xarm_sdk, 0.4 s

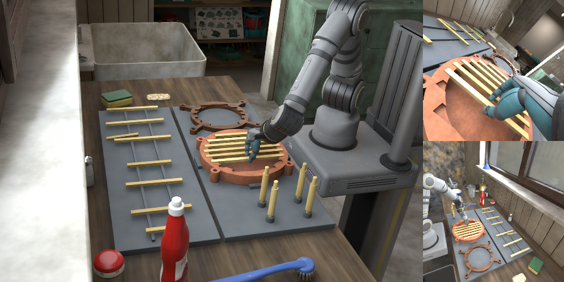R 358 71 61, 15 -7 -99, -1 -100 7, 6, tips 13 26 105, 13 54 106, 5 35 59. Base. Camera 793 1138 779, -25 -82 -51, -97 25 6
arm.set_servo_cartesian([357.9, 70.6, 60.7, 175.7, -8.6, 0.2])
arm.set_gripper_position(61)
arm.move_thumb(12.6, 26.2, 104.8)
arm.move_index(13.2, 53.8, 105.7)
arm.move_middle(4.8, 35.3, 59.2)
base.move(0.0, 0.0, 0.0)

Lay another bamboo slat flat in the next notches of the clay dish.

arm.set_servo_cartesian([368.6, 59.2, 88.6, 175.9, -8.5, 0.2])
arm.set_gripper_position(72)
arm.move_thumb(12.6, 25.2, 104.8)
arm.move_index(13.1, 53.4, 105.7)
arm.move_middle(4.8, 35.4, 60.9)
base.move(-0.1, 0.0, 0.0)
